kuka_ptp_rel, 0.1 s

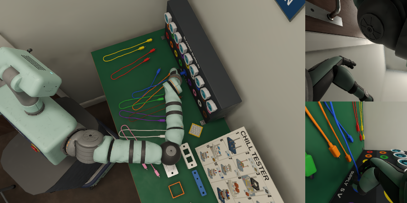R joints 68 76 -56 100 69 -42 -9, 655 -289 842, 55 -31 -77, 49 87 0, 0, tips 17 37 89, 16 45 89, 6 37 55. L joints -30 23 -18 144 0 79 27, 237 230 1001, 48 -50 72, -5 -83 -55, 81, tips 13 10 103, 18 -89 104, 3 -90 105. Torso joints 137. Base. Camera 187 -480 1875, 24 20 -95, 63 -78 0

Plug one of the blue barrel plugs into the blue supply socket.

R: PTP_REL {A1 -0.09, A2 0.20, A3 0.12, A4 0.55, A5 -0.31, A6 -0.23, A7 0.58}
R: GRIP(9.6)
R: SET_thumb({thumb_x -0.6, thumb_y -6.6, thumb_z 0.9})
R: SET_index({index_x -0.6, index_y 5.5, index_z 0.9})
L: PTP_REL {A1 -0.14, A2 0.03, A3 0.02, A4 0.06, A5 -0.08, A6 0.14, A7 0.01}
